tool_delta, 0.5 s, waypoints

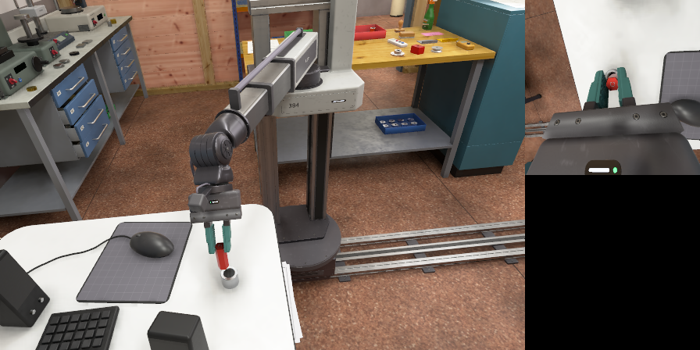R -111 490 469, 4 83 -56, -100 0 -7, 18. Camera 602, -3 57 82, 100 6 0

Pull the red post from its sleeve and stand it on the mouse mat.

R489623492474500538482
